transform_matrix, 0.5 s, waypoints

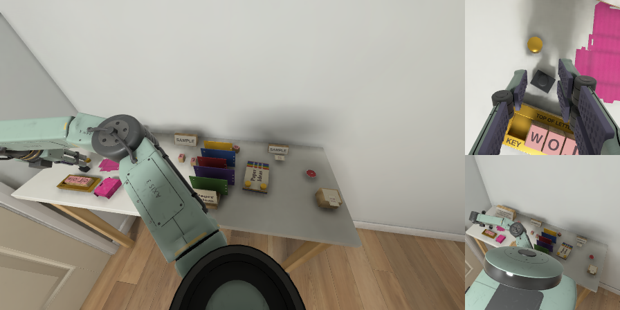R 599 641 60, 48 14 -87, 28 -96 0, 34. Base. Camera 237 6 503, 70 5 -71, 7 -100 0
matrix: 0.831 0.282 0.480 0.599 0.246 -0.959 0.139 0.641 0.500 0.003 -0.866 0.060; gripper: 0.034
base: 0.000 0.000 0.000

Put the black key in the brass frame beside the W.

matrix: 0.830 0.283 0.481 0.601 0.246 -0.959 0.140 0.641 0.501 0.002 -0.865 0.047
